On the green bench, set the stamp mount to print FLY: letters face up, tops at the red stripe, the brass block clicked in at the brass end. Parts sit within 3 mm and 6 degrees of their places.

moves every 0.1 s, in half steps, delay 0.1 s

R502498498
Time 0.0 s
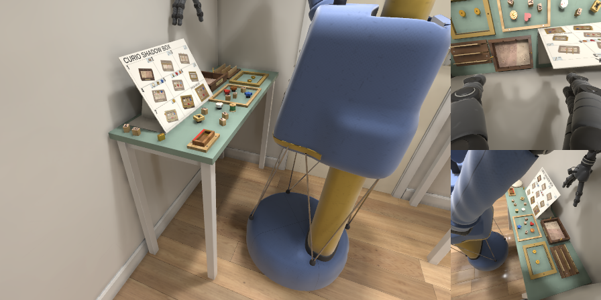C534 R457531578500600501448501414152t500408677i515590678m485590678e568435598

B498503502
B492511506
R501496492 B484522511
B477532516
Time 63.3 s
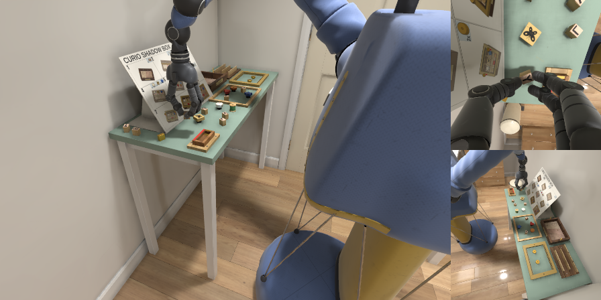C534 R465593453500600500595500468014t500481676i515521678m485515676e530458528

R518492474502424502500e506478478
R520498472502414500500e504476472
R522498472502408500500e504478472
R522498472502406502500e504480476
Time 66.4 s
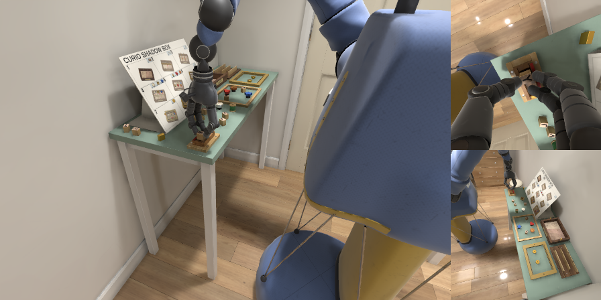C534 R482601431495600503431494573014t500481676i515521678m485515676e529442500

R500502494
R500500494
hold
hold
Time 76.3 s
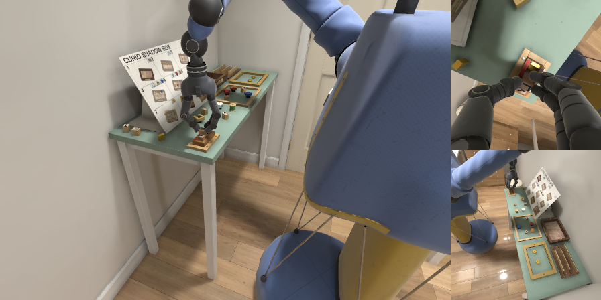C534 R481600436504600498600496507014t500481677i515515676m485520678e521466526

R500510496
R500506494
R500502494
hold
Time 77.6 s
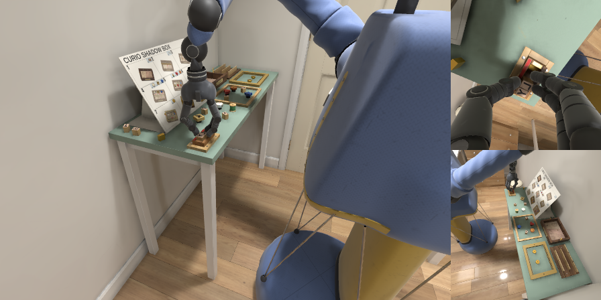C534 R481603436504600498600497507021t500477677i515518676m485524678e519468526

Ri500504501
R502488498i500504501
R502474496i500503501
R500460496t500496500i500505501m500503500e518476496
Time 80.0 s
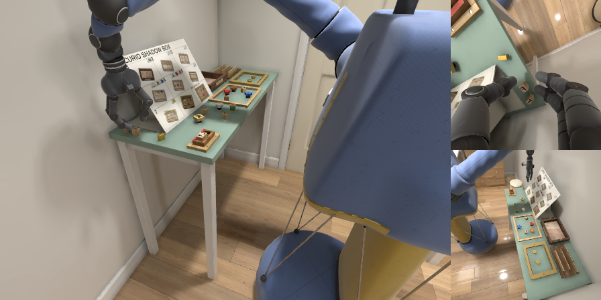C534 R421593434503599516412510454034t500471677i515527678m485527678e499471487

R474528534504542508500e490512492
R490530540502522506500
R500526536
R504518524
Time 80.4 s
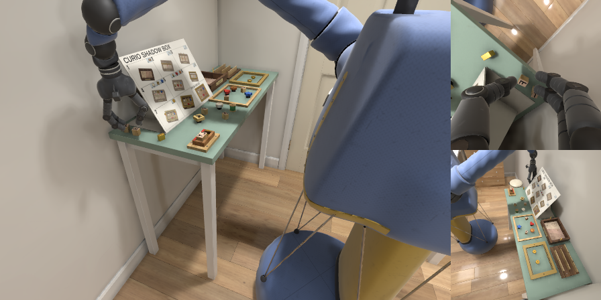C534 R417599442503598517404507473034t500471677i515527678m485527678e497473489

R504506508
R502498500502500500500
hold
hold
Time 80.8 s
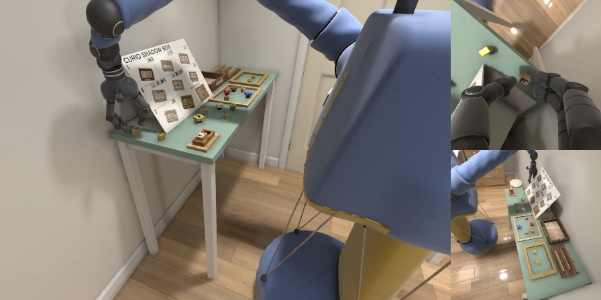C534 R418600444502598518404507473034t500471677i515527678m485527678e497474490

R502498498
hold
hold
R502502502500502500500
R504508508500506500500
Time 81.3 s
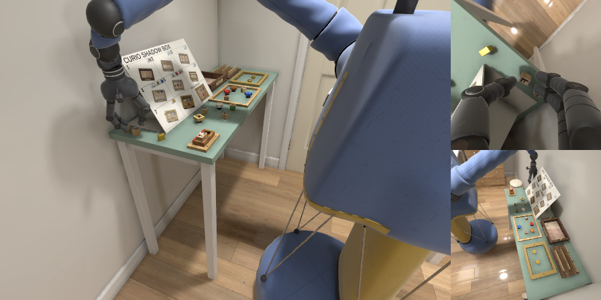C534 R418600444502598518404507474034t500471677i515527678m485527678e497474491

R506514510500506500500
R506516508500506500500t500503500i500497500m500497500
R504518502t500503499i500498499m500497499
R502520498t500502500i500498500m500497500
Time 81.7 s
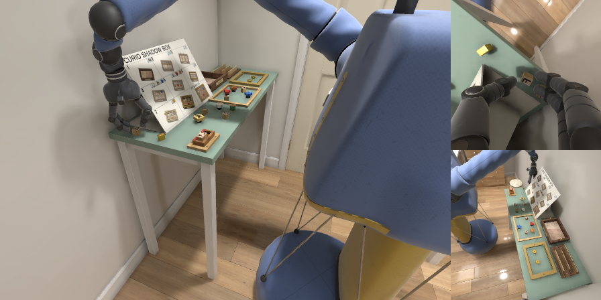C534 R419604446503598517403507478031t500472677i515526678m485526678e496477493

R500518498t500502499i500498499m500497499e492512498
R500514498t500499500i500501500m500501500
Rt500502500i500498500m500498500
R502500498t500500501i500500501m500501501
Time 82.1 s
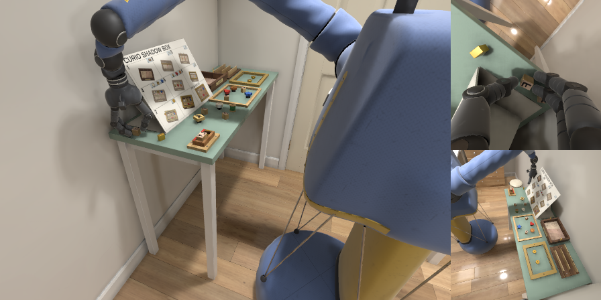C534 R419608446503598517403507478028t500474676i515525678m485524678e495478493

Rt500502500i500497500m500496500
Rt500504500i500496500m500495500
Rt500505500i500495500m500494500
Ri500495500m500495500
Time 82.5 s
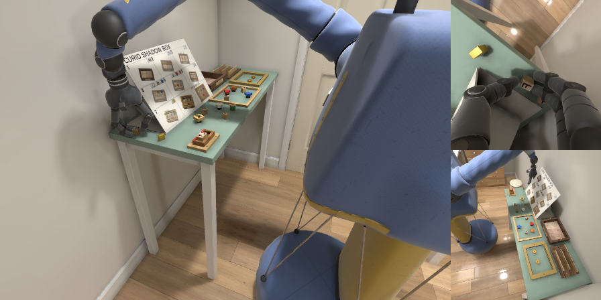C534 R419608446503598517403507478024t500476676i515523678m485522678e496478493

Rt500499500i500499500m500499500
Rt500502499i500499499m500498499
Rt500505498i500498499m500495498
Rt500508497i500496498
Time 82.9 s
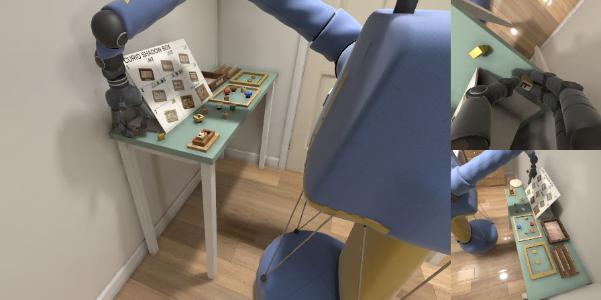C534 R419608446503598517403507478020t500477676i515519678m485519678e496478493

Rm500494498
Rt500506498i500497499m500493498
hold
hold
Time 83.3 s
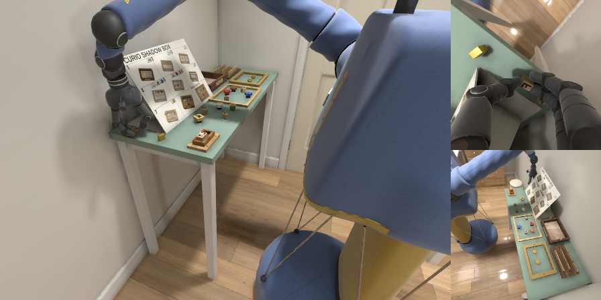C534 R419608446503598517403507478015t500480675i515515676m485520678e496478493

Rm500492497
hold
hold
R502482498
R502462496
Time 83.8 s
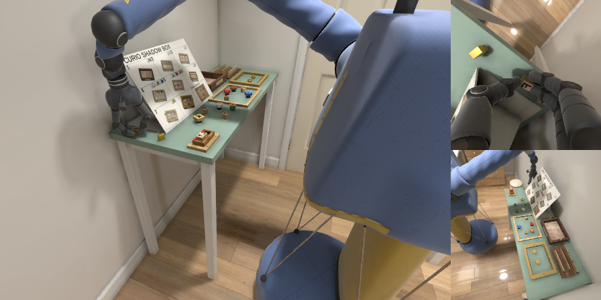C534 R419607446503598517403507478015t500480675i515515676m485520678e496478493

R500444496
R500434494e516468488
R496442482500500500500e510474476
R490458466e498488464
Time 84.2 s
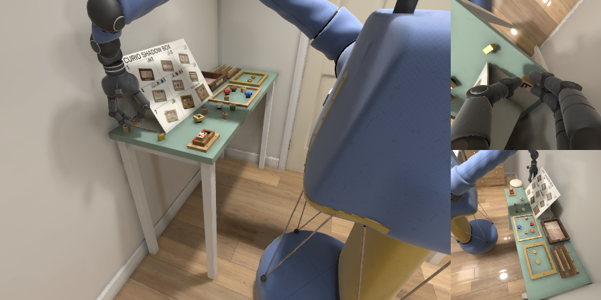C534 R418595445503598517403507478015t500480675i515515676m485520678e499472492

R490480456500496500500e490500462
R496494458500490498500e490502468
R514498474496474496500e500496494
R532496490492454494500e516486522
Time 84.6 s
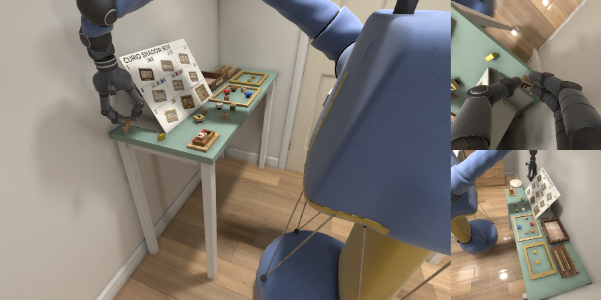C534 R418592437503599516405508468015t500480675i515515676m485520678e499469485

R552496502490436494500e530476542
R564498505488422492500e536472550
R570496505488416492500e540470552
R570496503488414492500e542472550
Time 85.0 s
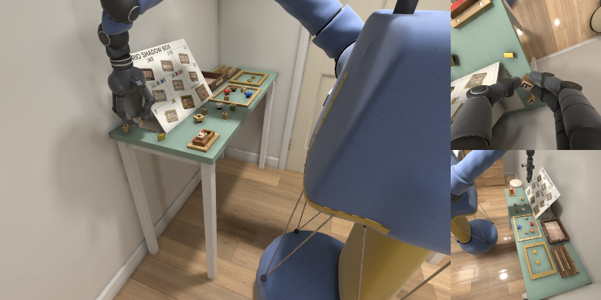C534 R430592438501599510437508423015t500480675i515515676m485520678e507462495

R570498503488412494500e542474548
R568498503488414496500e544474548
R568498505488414498500e544476546
R570498505488414498500e544478546
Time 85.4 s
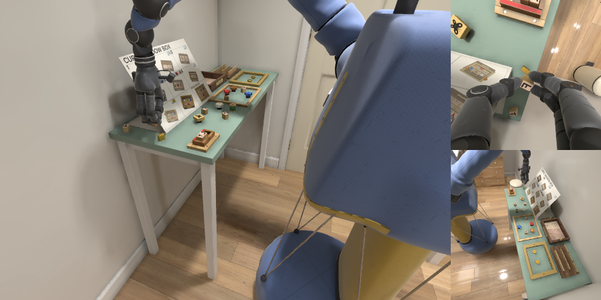C534 R445592438500600502498502400015t500480675i515515676m485520678e518455505

R570496503488412500500e546480544
R568498503488412502500e546482542
R568498505488414504500e546482542
R568498505488414506500e546484544
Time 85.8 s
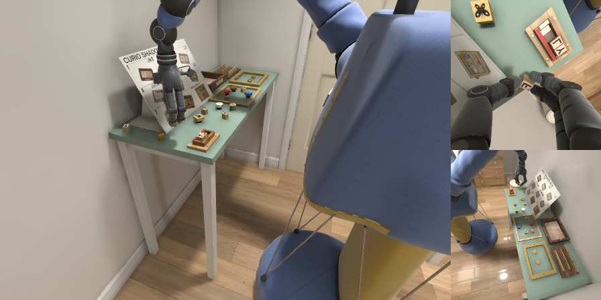C534 R461592439500600494560495420015t500480675i515515676m485520678e528450514

R570498503490412510500e546488542
R570498503490414510500e546490542
R566496503490418510500e546492542
R560498503490424512500e537510554
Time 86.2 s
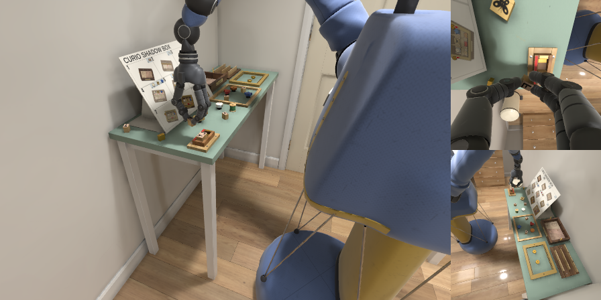C534 R475592440499599486596497473015t500480675i515515676m485520678e539447523

R548502502494440510500e519532562
R532506500496458506500e508530548
R516514498498476504500
R508518496
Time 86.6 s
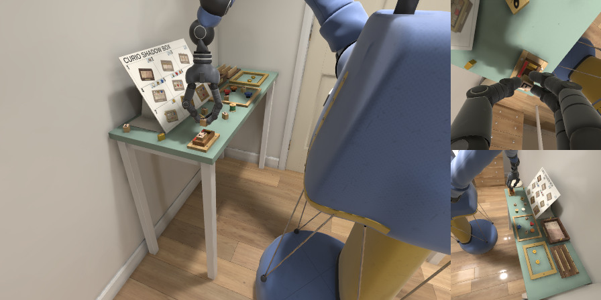C534 R483594441499598482600502506015t500480675i515515676m485520678e542451531

R504512496500498498500
hold
R500498500500500500500
hold
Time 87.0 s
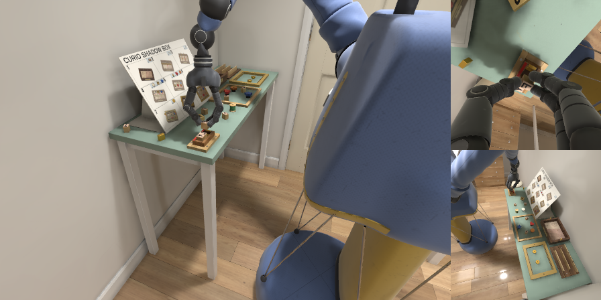C534 R483596441499598481600502508015t500480675i515515676m485520678e541452532

R502498498
hold
hold
R502506496
R502514496t500504499m500491497
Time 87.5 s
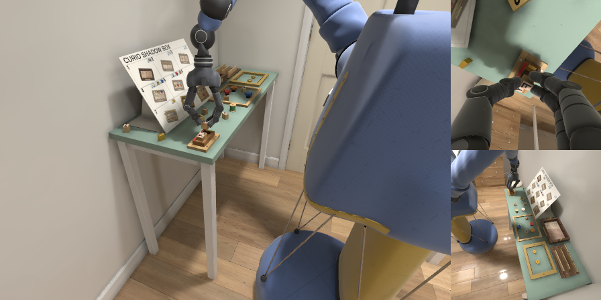C534 R483596441499598481600502508015t500480675i515515676m485520678e540453532

R500518496500502500500
R500520494
R502518494
R502514496
